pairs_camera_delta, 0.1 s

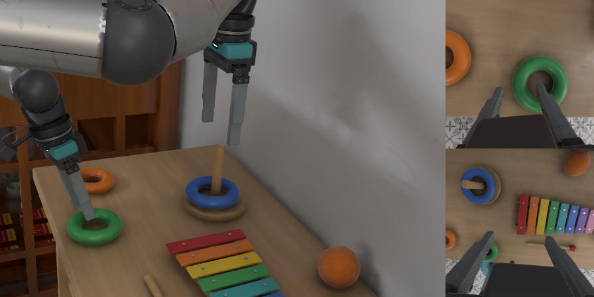R -4 -36 848, -9 90 43, 44 42 -79, 80. L -252 104 981, 20 87 45, 57 27 -78, 50. Camera 569, 9 -90 -43

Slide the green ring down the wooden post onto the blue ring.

R: position x=+0 y=+0 z=+0 | L: position x=+3 y=+12 z=+6 rotation rx=-0.1 ry=+0.4 rz=+0.2
